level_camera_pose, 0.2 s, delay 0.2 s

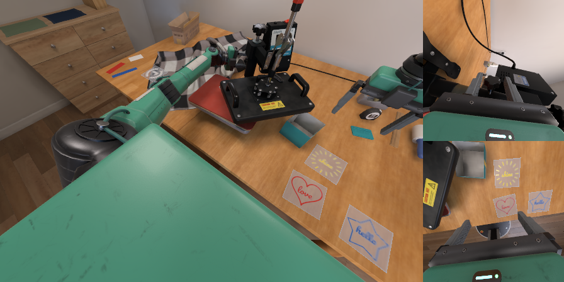R 407 294 258, 0 100 0, 78 0 -63, 110. L 201 430 815, 98 15 13, 15 -99 3, 50. Camera 631, 0 84 54, 100 0 0
R602573315500600500578500437110 L550608454598515513515401503050

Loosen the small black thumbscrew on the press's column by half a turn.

L550608454598489514489401498027
